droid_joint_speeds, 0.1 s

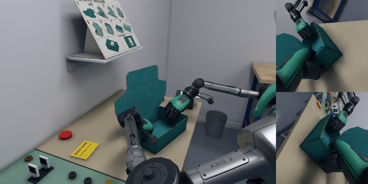R joints 38 42 -38 97 81 -60 -73, 519 -120 32, 39 11 -91, -5 99 10, 3, tips 14 37 123, 20 55 124, 8 56 123, -13 57 121, -28 58 109. L joints 58 53 -66 97 95 -48 -67, 512 126 34, 34 -7 -94, 3 100 -7, 3, tips 14 -44 121, 21 -62 123, 4 -62 124, -13 -63 121, -27 -64 109. Torso joints 290. Base. Camera 66 636 521, 63 -69 -37, -74 -68 1

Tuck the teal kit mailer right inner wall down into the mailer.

[0.01, -0.01, 0.00, -0.01, 0.00, 0.00, 0.00, 1.00, 0.000, 0.000, 0.000, 0.000, 0.000, 0.000, 0.000, 0.000, 0.000, 0.000, 0.000, 0.000, 0.000, 0.000, 0.000, 0.00, -0.01, 0.00, -0.01, 0.00, -0.01, 0.00, 1.00, 0.000, 0.000, 0.000, 0.000, 0.000, 0.000, 0.000, 0.000, 0.000, 0.000, 0.000, 0.000, 0.000, 0.000, 0.000, -0.001, 0.000, 0.000, 0.00]
